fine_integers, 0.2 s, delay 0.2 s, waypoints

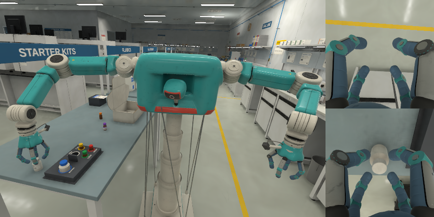R 344 -607 57, 1 1 -100, 79 61 1, 41, tips 0 -27 123, 27 0 123, 0 27 123, -27 0 123. L 379 417 102, -1 0 -100, -77 -64 0, 54, tips 0 34 123, 34 0 123, 0 -34 123, -33 0 123. Base. Camera 898 -52 538, -93 -2 -36, -4 100 4
34397,-60741,5711,13881,28178,199,4078,0,-2744,12331,2662,0,12315,0,2675,12298,-2679,0,12302,37876,41738,10182,-28451,13319,177,5402,0,3359,12309,3351,0,12338,0,-3383,12332,-3343,0,12341,0,0,0

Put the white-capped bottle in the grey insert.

34401,-60827,5488,13925,28221,150,4298,0,-2780,12367,2783,0,12351,0,2761,12333,-2811,0,12339,37862,41819,10149,-28376,13490,170,5360,0,3367,12307,3360,0,12332,0,-3393,12326,-3351,0,12335,-70,0,1
